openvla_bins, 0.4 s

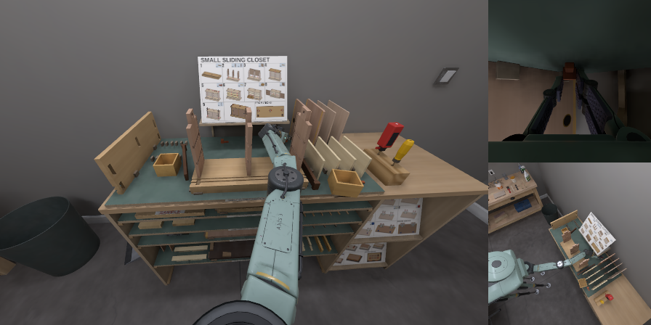R 244 -148 963, 54 -4 84, -79 -38 49, 21. Base. Camera 509, 0 -80 -60

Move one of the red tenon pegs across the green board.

123 130 122 128 128 128 0 128 128 128
